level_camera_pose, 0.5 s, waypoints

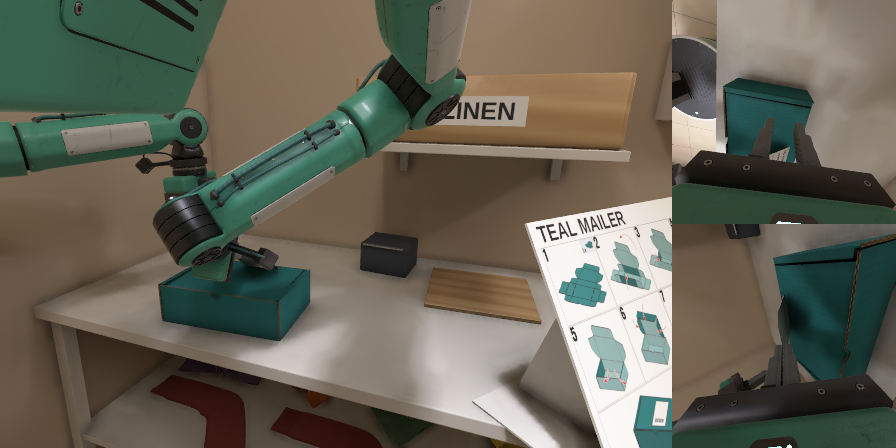R -177 236 676, 3 45 90, -13 89 -44, 0. L -272 234 776, 8 100 -2, 27 0 96, 27. Base. Camera 377, 0 26 97, 100 -2 0
R456559419503545590487589456000 L432558444508600498527500596027 B500500500

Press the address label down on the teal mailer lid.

R455570415503545589487589456000 L455563439501600500527500596026
